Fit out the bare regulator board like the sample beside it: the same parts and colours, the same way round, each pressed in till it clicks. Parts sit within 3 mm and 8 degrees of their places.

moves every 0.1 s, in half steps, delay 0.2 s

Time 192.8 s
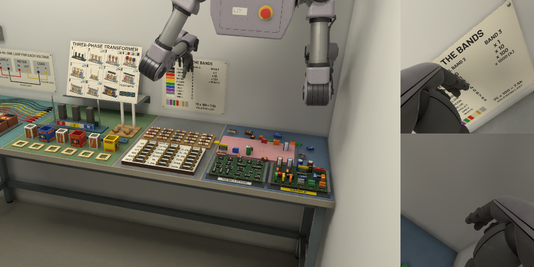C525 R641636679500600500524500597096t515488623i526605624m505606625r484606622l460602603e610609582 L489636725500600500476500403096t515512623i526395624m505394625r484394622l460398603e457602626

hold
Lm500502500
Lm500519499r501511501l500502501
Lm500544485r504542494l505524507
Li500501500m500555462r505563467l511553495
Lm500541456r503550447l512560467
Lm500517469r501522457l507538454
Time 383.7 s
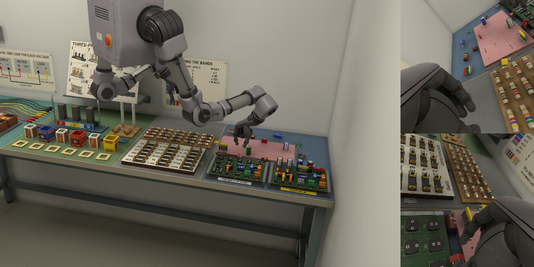C525 R553690637494599485436508576010t515528624i522562625m505544574r489540565l473538559e504635593 L477670714500600500400500499018t515470624i522437625m505437625r489460566l473462559e397641662

R514520511497468503500
R508512507499480503500
hold
hold
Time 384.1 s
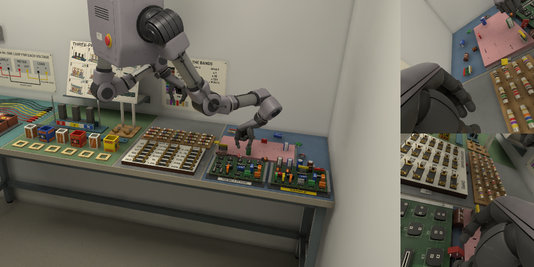C525 R556695640495598481420507559012t515527624i522566626m505544574r489540566l473538560e512628604 L477670714500600500400500499018t515470624i522437625m505437625r489460566l473462559e397641662

hold
hold
R487522510
R476544515497500499500
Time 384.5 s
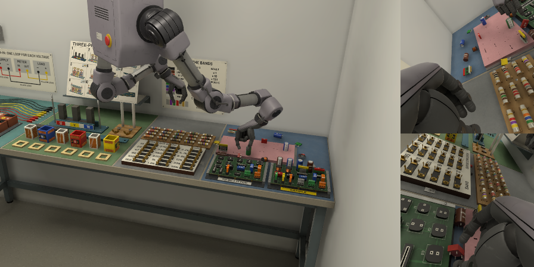C525 R557696640495598480416507554013t515527624i522566626m505544574r489540566l473538560e513627606 L477670714500600500400500499018t515470624i522437625m505437625r489460566l473462559e397641663

R477546512
R489534505500500500500
R496526502
R498518501
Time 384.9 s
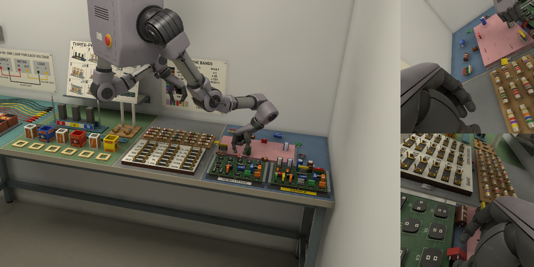C525 R553703643495598479416507554013t515527624i522566626m505544574r489540566l473538560e512627608 L477670714500600500400500499018t515470624i522437625m505437625r489460566l473462559e397641663

R498510501
hold
R502500499
Rt500502500i500498500
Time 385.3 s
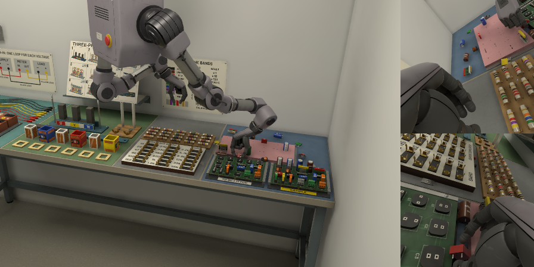C525 R553707643495598479416507554013t515527624i522566626m505544574r489540566l473538560e514625610 L477670714500600500400500499018t515470624i522437625m505437625r489460566l473462559e397641663

Rt500505500i500495500
Rt500505500
Rt500505500i500495500
Rt500504500i500495500
Rt500504500i500495500
